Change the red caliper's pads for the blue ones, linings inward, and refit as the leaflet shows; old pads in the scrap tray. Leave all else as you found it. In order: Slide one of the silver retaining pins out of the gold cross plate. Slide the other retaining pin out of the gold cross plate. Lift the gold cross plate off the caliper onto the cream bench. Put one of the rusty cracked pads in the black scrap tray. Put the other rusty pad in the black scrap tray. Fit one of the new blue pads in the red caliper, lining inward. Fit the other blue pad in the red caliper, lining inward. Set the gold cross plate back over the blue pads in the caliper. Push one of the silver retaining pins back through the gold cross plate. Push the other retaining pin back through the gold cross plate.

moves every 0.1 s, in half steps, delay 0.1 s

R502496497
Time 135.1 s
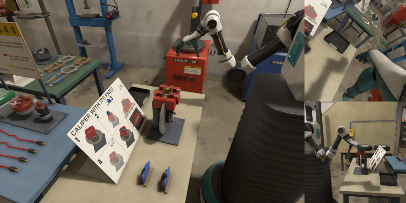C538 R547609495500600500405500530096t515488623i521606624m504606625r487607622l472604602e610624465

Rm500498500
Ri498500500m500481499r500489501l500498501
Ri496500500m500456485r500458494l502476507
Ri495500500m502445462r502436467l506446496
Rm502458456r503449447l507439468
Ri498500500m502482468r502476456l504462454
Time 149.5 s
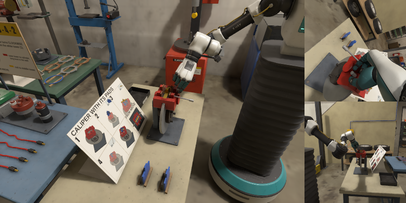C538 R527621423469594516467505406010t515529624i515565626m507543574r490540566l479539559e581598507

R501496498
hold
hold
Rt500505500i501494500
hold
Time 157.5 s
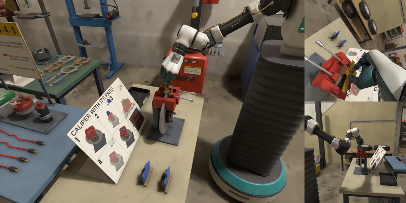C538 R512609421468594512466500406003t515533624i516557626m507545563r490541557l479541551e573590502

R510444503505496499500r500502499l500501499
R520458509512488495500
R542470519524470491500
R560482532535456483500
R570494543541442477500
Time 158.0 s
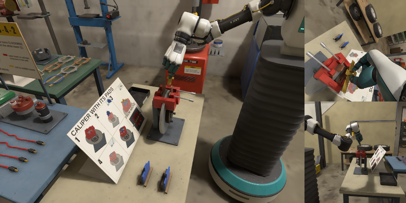C538 R518600425471594519482514403003t515533624i516558626m507545563r490543556l478542551e569582504

R572506548539436472500
R567522552533430466500
R560536553526430462500
R552552553515430458500
R549566551504432454500
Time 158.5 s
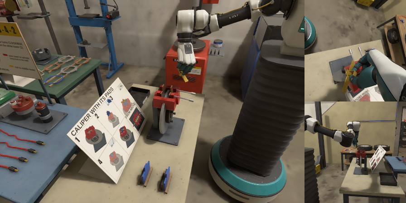C538 R533607437481594529541534415003t515533624i516558626m507545563r490543556l478542551e567574509

R546582552489434455500t503509497
R544596551478438458500
R541604549471444470500
R539608545467450481500
R536612542466456494500
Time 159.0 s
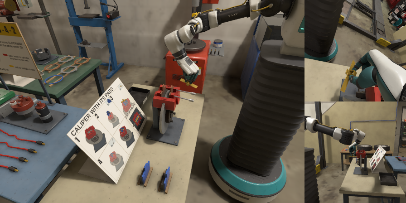C538 R543629448499600508583506444003t516533624i516558626m507545563r490543556l478542551e569570517

R531614539464460502500
R527616534463466509500t500509498i501491497
R520620530463474513500
R513620526464484514500
R506616522469494514500
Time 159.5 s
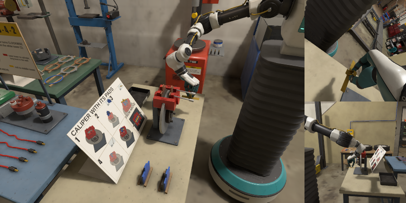C538 R548658455494597478594498466003t516533625i516558626m507545563r490543556l478542551e575577523

R503604515477498512500
R501590510488500509500
R503566502495500504500
R503546499
R501530498
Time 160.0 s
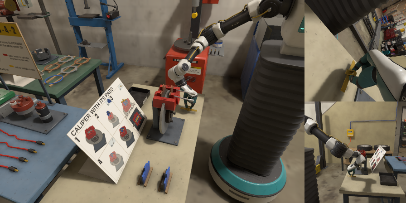C538 R549678457489594467594499467003t516533625i516558626m507545563r490543556l478542551e584593520

R501522498
R503512499
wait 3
Rt501504499i501496499
Rt501500500i500499500
Rt500498500i500502500
Rt500496500i499504500
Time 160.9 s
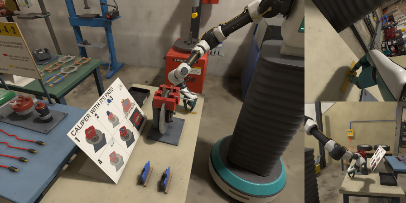C538 R548681457489594468594500466005t515532625i516559626m507545563r490543556l478542551e585596518

R501498498t500491499i499510499m500500502r500499502l500499501
Ri499510500m500498506r500496503l501497503
Rt500496500i500506500m500499504r500499505l500499504
Ri500502500m500499507r500499504l500499503
R501486498r500501505l500499506
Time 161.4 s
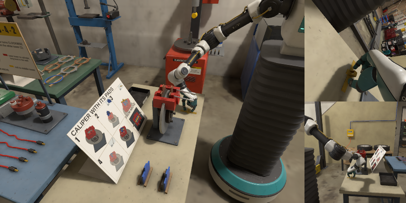C538 R548681457489594468594500466017t515524624i515569626m507544568r490541560l478540554e585596518

R501470498t500501500m500500505r500499505
R500446500r500499504
R500426500m500500502r500500502
R502420501r500500501
R503430499
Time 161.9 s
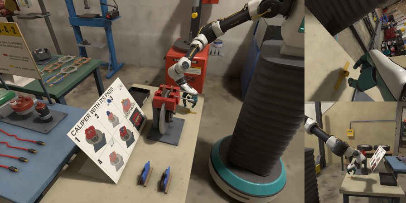C538 R548669457489594468594500466016t515525624i515569625m507543574r490540565l478539559e580584524

R503452499
hold
hold
hold
hold
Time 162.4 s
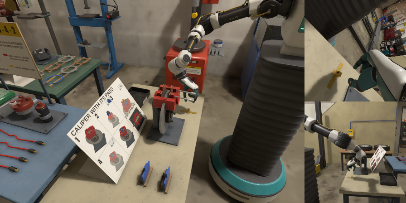C538 R548664457489594468594500466016t515525624i515569625m507543574r490540566l478539559e576576526

Rt499497501i500505501m499500504
Rt499485502i502517502m498505523
Rt500473501i505529501m497528544
Rt500468498i504527498m500552544
Rt501477497i505519497m502552528
Rt500488497i504509498m501537508
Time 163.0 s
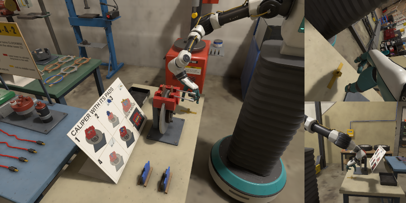C538 R548664457489594468594500466079t515495625i520599626m505579623r490540566l478539559e576576526

Rm501518500
hold
hold
hold
hold
hold
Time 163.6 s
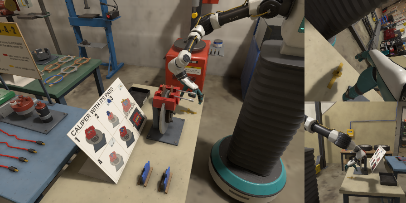C538 R548664457489594468594500466096t515488623i523606624m506606625r490540566l478539559e576576526

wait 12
R490480501t500506501i500496501m500496500
R475460504t500517501i500484501m500487500
R452432507t500516501
R440414507t500513500i500488500m500487500
R436398500500498500500t500513500i500489500m500488500
R437390494t500515500i500488500m500488500
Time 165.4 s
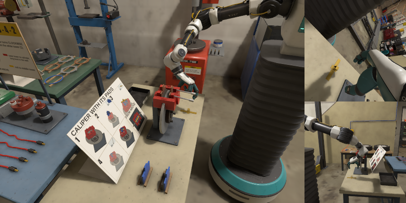C538 R539651458489594468594500466069t515506624i523589625m506591625r490540566l478539559e570562523

R441384482503498499500t500515500i500488500m500488500
R448382475503498499500t500511500i500488500m500488500
R459384467503496499500t500509500i500488500m500488500
R465386461t500509500i500488500m500488500
R475386451503496499500t500508500i500495500m500489500
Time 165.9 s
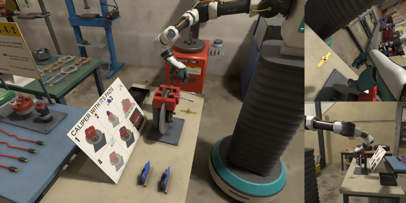C538 R526625453490594469595500469030t515525624i523569626m506572625r490540566l478539559e567559518

R486388441503496499500t500503500i500495500m500495500
R504394433503496499500t500499500i500499500m501500500
R521402427503496499500t500504499i500496499m500499499r500500499
R547422426t500499500i500499500m500499500r500500501
R565442431503498499500t500504499i500498500m500497500r500500499
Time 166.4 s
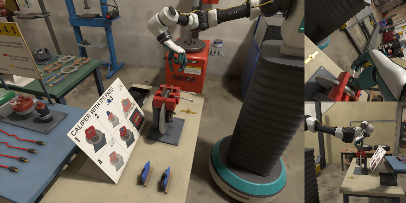C538 R525601439492595470596499472017t515531624i523562625m507564625r490540565l478539559e564569505

R566470450t501507498i500496499m500496499r500500497l501501498
R553486468t500499500i501500500m500501500r500500501l501500500
R532496484t500498501i500501500m500500501r500500501
Rm500501501
Rl500500501
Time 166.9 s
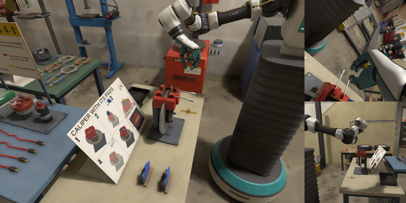C538 R536595430492596471596500472016t515532624i524561625m506563625r490540566l479539559e564570505

hold
hold
B503499499
B510495497
B521489493
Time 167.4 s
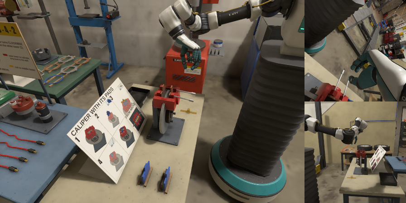C538 R536595430492595471596499472016t515531624i523562625m506563625r490540566l479539560e563570504

B532484489
B539480486
B543478485
B542478485
R508494502 B538481487
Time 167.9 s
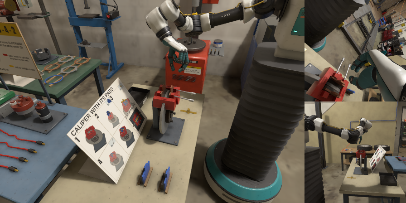C538 R517596425491595471595499468016t515531624i523562625m506563625r490540566l479539560e547570498

B529486490
B520490493
hold
hold
hold
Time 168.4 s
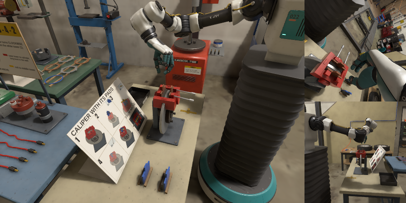C538 R506596423491596472594499466016t515531625i523562625m506563625r490540566l479539560e540569498

hold
hold
hold
hold
hold
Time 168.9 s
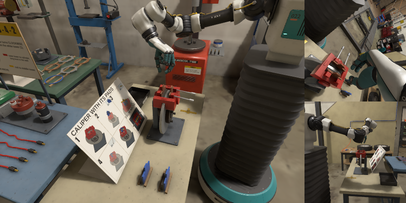C538 R506596423491595472594499466016t515531625i523562625m506563625r490540566l479539560e540570496

hold
R504498500
R504516500
R502536501
R503556502502498501500
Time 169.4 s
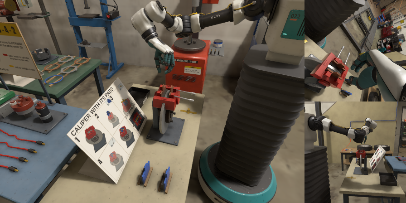C538 R507598423490595472594499466016t515531625i523562625m506563625r490540566l479539560e540570497

R503564502
R504564500
R503554499
R503542499
R503532499
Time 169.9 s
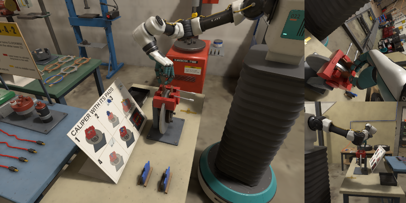C538 R507612424490596472594500466016t515531625i523562625m506563625r490540566l479539560e542576497

R503518499
R503506499
hold
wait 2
Rt500506500i500496500m500495500
hold
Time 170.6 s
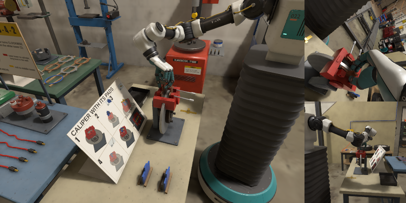C538 R507616424490596472594500466016t515531625i523562625m506562625r490540566l479539560e543578497

Ri500496500m500495500
Rt500505500i500496500m500495500
Rt500505500i500496500m500495500
Rt500505500i500495500m500494500
Rt500500499m500499499
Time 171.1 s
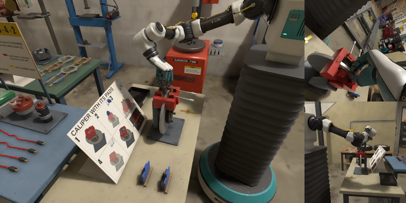C538 R507616424490596472594500466002t515538625i524556626m507555626r490540566l479539560e543578497

Rt500508497i499498499m499497498l500500499
Rt501514495i499497498m499495497r500500497l500500498
Rt502518494i499495498m499493497l501500497
Ri499494497r500500497
Rm500492496r500500497l501501497
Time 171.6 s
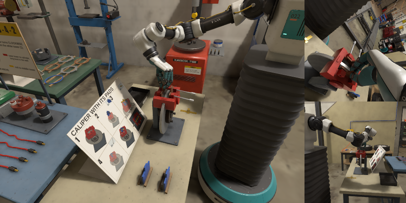C538 R507616424490596472594500466000t515540624i524555625m506555626r490540563l479539557e543578497

Rt501515495i498493497r500500497
Rr500500497l500500498
Rr500500497l500500498
hold
R504486500r500501498l500501498
R505472499
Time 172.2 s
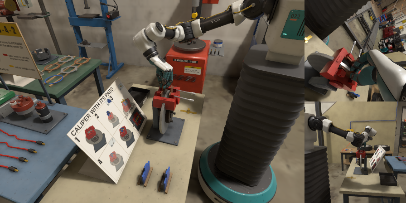C538 R507615424490596472594500466000t515540625i523555625m507555626r491540558l479540553e543577497

R505452499
R505438499r499501499l500501499
R504424500
R504418500
R503416499r500501499l500501499
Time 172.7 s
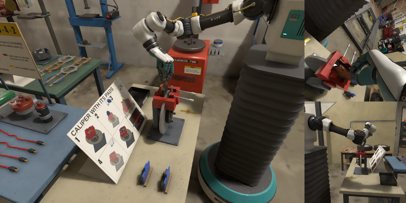C538 R507602424490596472594500466000t515540625i523555625m507555626r490541557l478541552e541571498

R502420501
R496434502503508499500
R487452506505518499500
R469470514514538496500
R451480520520556493500
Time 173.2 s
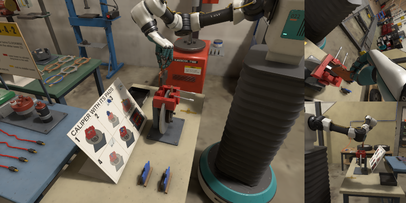C538 R505589425489596475592500460000t515540625i523555625m507555626r490542556l478542551e539567496

R440488528524570491500
R439494530525576489500
R440500532525580489500
R442506533522580490500
R445514535520582489500
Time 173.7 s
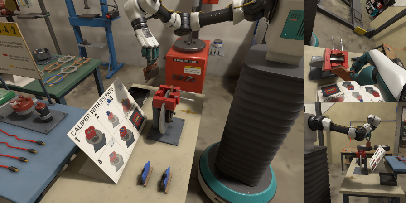C538 R490589433492600503549507413000t515540625i523555625m507555626r490542556l478542551e538566495

R446518538520582489500
R449524540519580488500
R450528543519582490500
R451534548519582490500
R454538552520582493500
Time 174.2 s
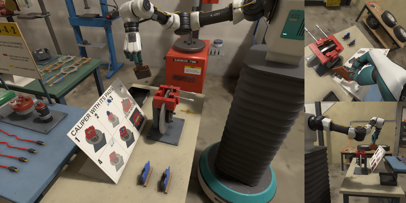C538 R477596443510598519487520403000t515540625i523555625m507555625r490542556l478542551e539566497

R458544557522580494500
R462548559523580497500
R466552563523580500500
R471554566526580503500
R477556572528580507500
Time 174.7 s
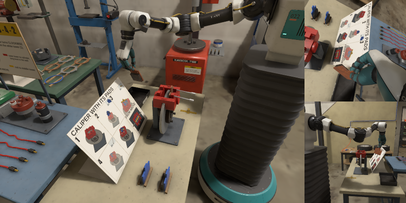C538 R468608458527593523432536436000t515540625i523555625m507554625r490542556l478542551e541569499

R485558574531578511500
R490560577532576516500
R495562580534572524500
R499566585535570532500
R503572587533566540500
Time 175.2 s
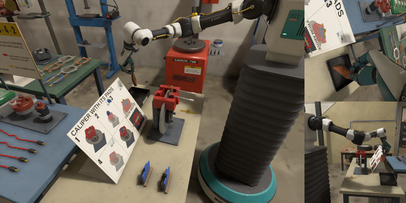C538 R464623477530591528405532497000t516540625i523555625m507554625r490542556l478542551e545574504

R503574587526558547500
R505578588522548554500
R506576586515534555500i499494498r500501499
R507574580508524551500
R509558565500514539500
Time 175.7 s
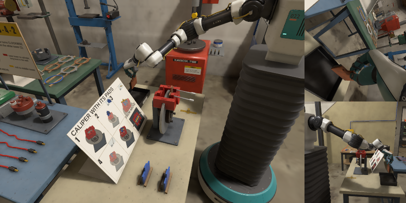C538 R464642497504593535407491534000t516540625i523556625m507555626r490543556l478542551e553579514

R507540543497506529500
R507518520
hold
R503494499
R501492498502500501500
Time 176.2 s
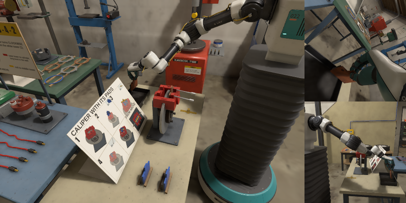C538 R464649503493594534409480537000t516540625i523556625m507555626r490543555l478542551e557580517

hold
hold
hold
hold
hold
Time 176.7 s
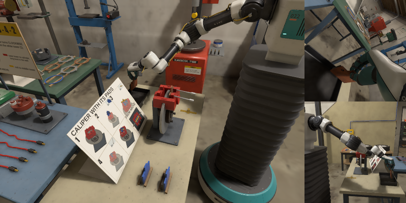C538 R464649503493593535409479537000t516540625i523556625m507555626r490543555l478542551e557581517

hold
R502492497
hold
hold
hold
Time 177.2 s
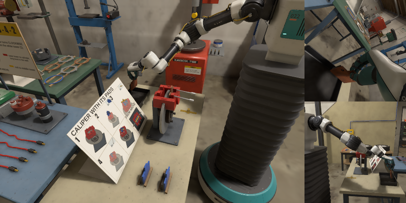C538 R464648503493593535409479537000t516540625i523556625m507555626r490543555l478542551e557581517

R503512499
R503530499
R503552499
R503558499
R504554498
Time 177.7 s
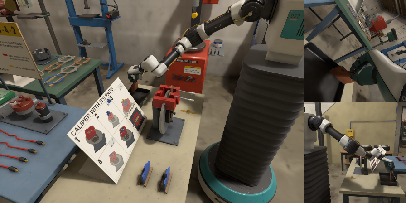C538 R464657503493594535409480537000t516540625i523556625m507555626r490543555l478542551e560592511

R505542496501500503500
R507526495502500508500
R513518494505500515500
R526512492512500528500
R535512488517500542500
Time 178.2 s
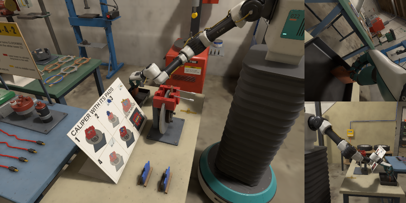C538 R465664502485591538412470536000t515540625i523556625m507555626r490543555l478542551e565600507

R543518485519500550500
R541524485519500550500
R535526488518500545500
R527522490515500534500
R515512495509500521500
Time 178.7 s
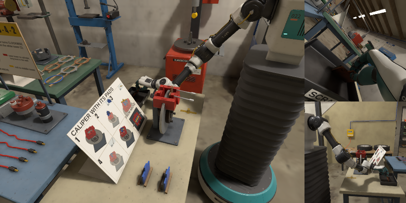C538 R472668499454574550429436529000t515540625i523556625m507555626r490543555l478542551e576611500

hold
hold
hold
R502498501t500507498i500496499m499496498
Rt499500500i500500501m500499500
